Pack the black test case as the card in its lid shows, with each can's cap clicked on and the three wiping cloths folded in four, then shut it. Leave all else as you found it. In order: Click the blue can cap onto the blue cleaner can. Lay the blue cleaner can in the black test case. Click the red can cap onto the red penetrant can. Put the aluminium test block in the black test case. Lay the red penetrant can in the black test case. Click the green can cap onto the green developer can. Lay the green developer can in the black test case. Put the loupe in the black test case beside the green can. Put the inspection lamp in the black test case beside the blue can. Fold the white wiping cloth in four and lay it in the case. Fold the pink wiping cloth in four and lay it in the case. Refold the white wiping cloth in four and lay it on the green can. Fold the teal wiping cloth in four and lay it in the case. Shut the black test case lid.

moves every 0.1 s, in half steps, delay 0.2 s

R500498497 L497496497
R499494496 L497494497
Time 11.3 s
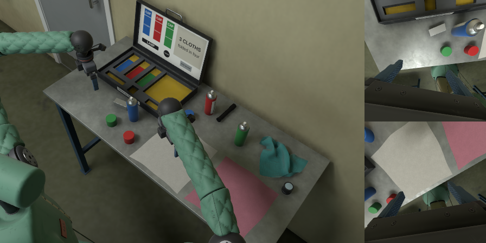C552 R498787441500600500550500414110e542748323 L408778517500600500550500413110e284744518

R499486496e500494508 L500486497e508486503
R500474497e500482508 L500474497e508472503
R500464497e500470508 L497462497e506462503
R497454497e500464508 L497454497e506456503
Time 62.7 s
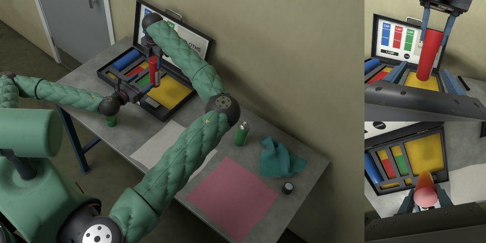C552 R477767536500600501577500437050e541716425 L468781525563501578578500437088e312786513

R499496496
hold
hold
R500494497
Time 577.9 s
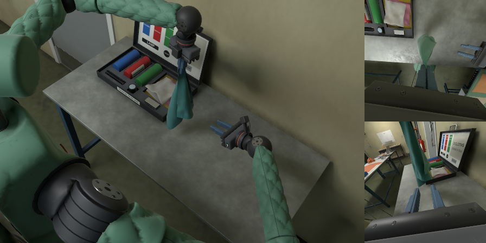C552 R541769454434531568572500570028e574739290 L507723479493600494571500429002e394682529

R490496504 L497496500500466500500
R490498504500502500500 L497496500501468499500
R490498504 L496498501501472499500
L496496498500480500500
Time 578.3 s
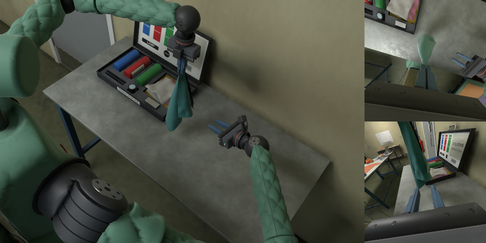C552 R540769455435531569573500568028e574740290 L507723479495600493586500449002e393683530

R494496503 L496496498500486500500
hold
hold
L497498500
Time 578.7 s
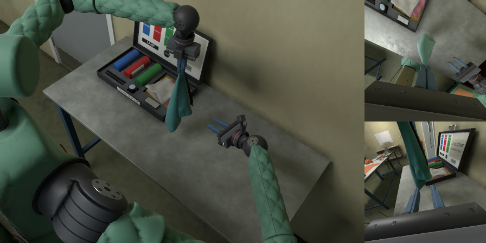C552 R539769456435531569573500568028e574740291 L507723479496600492591500459002e392683530

hold
hold
hold
hold
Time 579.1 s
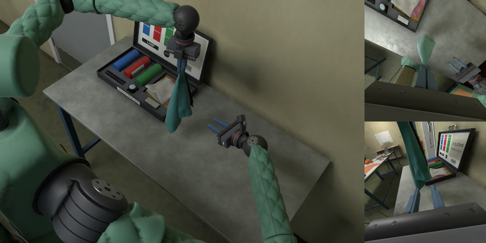C552 R539769456435531569573500568028e574740291 L507723479496600492591500459002e392683530

hold
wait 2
R493498504500504500500
R488498511500510500500
R481496518501514499500
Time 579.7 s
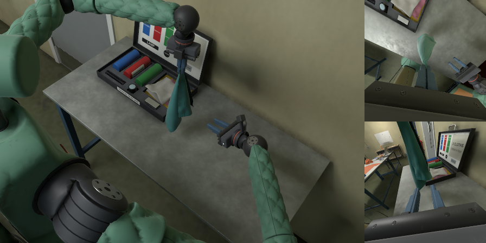C552 R539769456436531570574500568028e574740291 L507723479496600492591500459002e392683530

R477496525501518499500
R475498532501522501500
R472498535501526501500
R472498535503528500500e517480533
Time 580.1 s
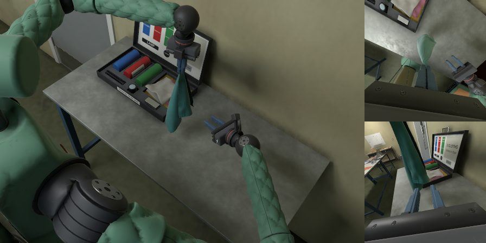C552 R535769461445530578582500558028e575740293 L507723479496600492591500459002e392683530

R472496535501526499500e526464542
R477496528500520500500e526460545
R480494516501512501500e520466539
R480494511501510501500e513480532
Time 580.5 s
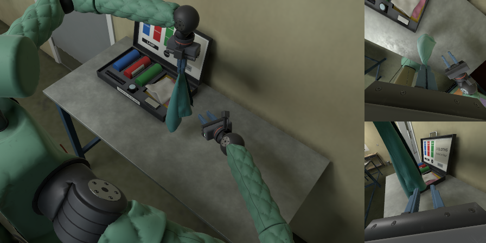C552 R530769468460529587591500542028e580732299 L507723479496600492591500459002e393683530

R481498509500508500500e501508524
R484498512500510500500e490532518
R483498516500512500500e478556518
R480498522501514499500e465580519
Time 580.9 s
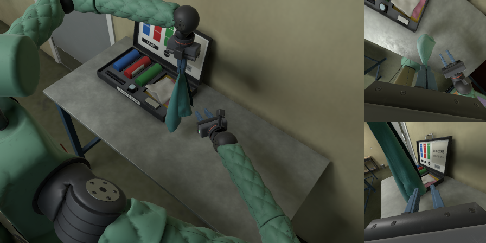C552 R528770471465528589593500536028e580733301 L507723479496600492591500459002e393683530

R479502528501514499500e458588523
R482504533500512500500e467570532
R483504538e480542543
R482508539
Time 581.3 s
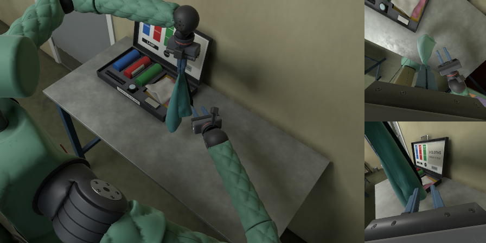C552 R525770477474528592596500528028e572749304 L507723479496600492591500459002e392683530

R482510539
R483510538
R485506534
R487504524
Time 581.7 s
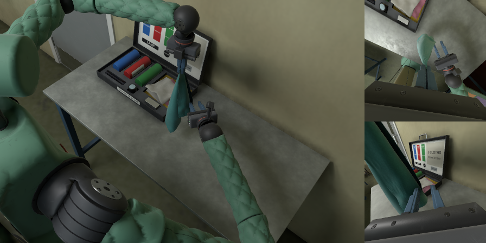C552 R522773485474528592596500527028e569755312 L507723479496600492591500459002e393683530

R490504515
R491500508
R493498504
hold
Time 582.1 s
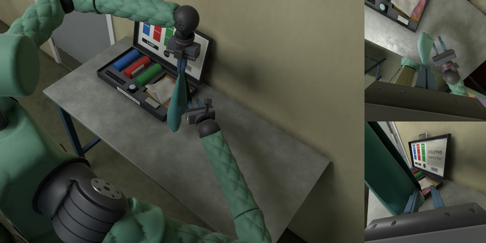C552 R521774489474528593596500527028e568757316 L507723479496600492591500459002e393683530

hold
hold
hold
hold
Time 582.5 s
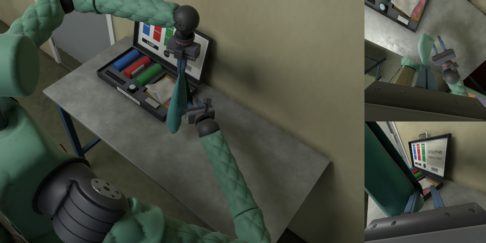C552 R521774489474528593596500527028e568758316 L507723479496600492591500459002e393683530

hold
hold
hold
hold
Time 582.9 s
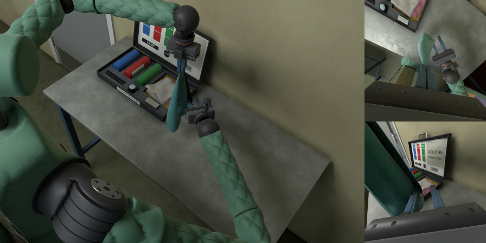C552 R521774489474528593596500527028e568758316 L507723479496600492591500459002e393683530

hold
hold
hold
hold
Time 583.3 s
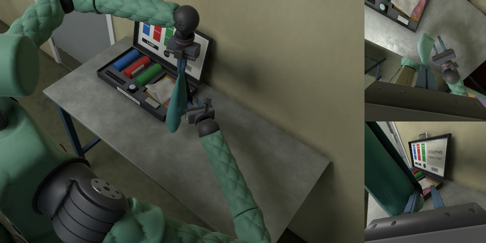C552 R521774489474528593596500527028e568758316 L507723479496600492591500459002e393683530

hold
hold
R494498500500496500500
R493498501500492500500
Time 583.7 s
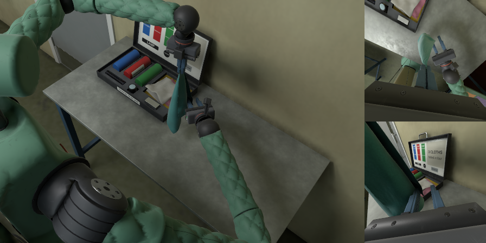C552 R521774489474528593596500527028e568758316 L507723479496600492591500459002e393683530

R490496504501486499500
R491498503500484500500
R496498501500486500500
R493498498500488500500
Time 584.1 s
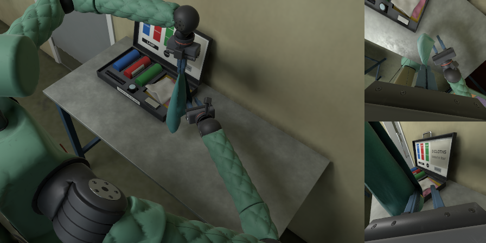C552 R520774490466528590594500535028e575746320 L507723479496600492591500459002e393683530

R492496500500490500500e537416545
R487496501500492500500e535408555
R482496501500492500500e540386569
R489496500500490500500e537368575
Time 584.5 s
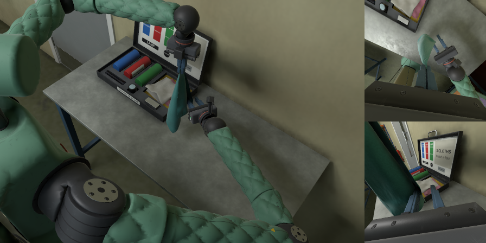C552 R519774490460527588591500541028e582731325 L507723479496600492591500459002e393683530

R496500501500492500500e532362583
R494498500499490499500e523360591
R494496500499490499500
R492496500499488499500
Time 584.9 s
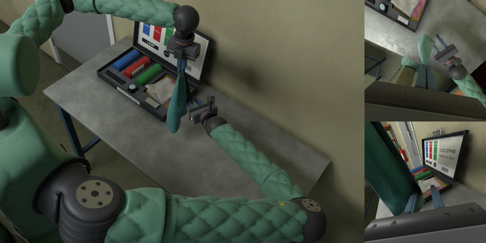C552 R519774491454527585588500547028e588707337 L507723479496600492591500459002e393683530

R489500500499484499500
R487500501500478500500
R489500502500478500500
R490500501497480500500e482440577
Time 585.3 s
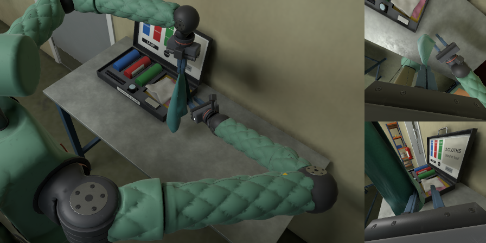C552 R518774491445526579582499557028e589688350 L507723479496600493591500459002e393683530

R492500500497482500500e484466559
R493498498499486499500
R494498497500492500500
hold
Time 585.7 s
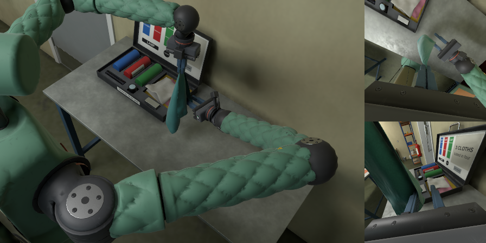C552 R518774491436527571574500567028e586679359 L507723479496600492591500459002e393682530

hold
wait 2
R497498500500500500497
hold
hold
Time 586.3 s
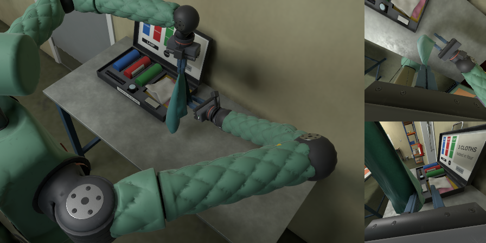C552 R517775491434527570573500568028e586678360 L507723479496600492591500459002e393682530

R497498500500500500497
hold
R497498500501500499497
hold
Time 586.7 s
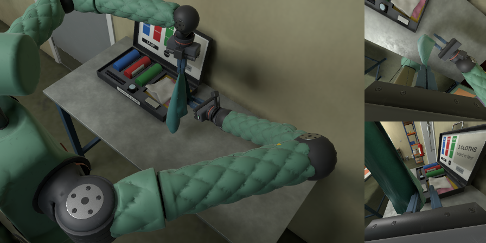C552 R517775491434527570573500568021e586678360 L507723479496600492591500459002e393682530

R497496497499500499497
hold
R496498498500500500497
hold
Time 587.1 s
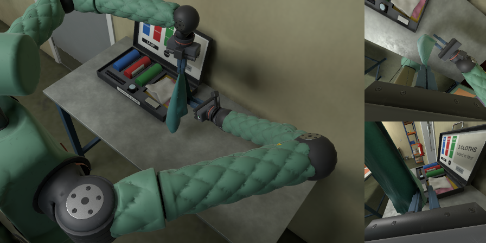C552 R518774491434528570573500568015e586677360 L507723479496600492591500459002e393682530

R497498500500500500497
hold
R497496500500500500497
hold
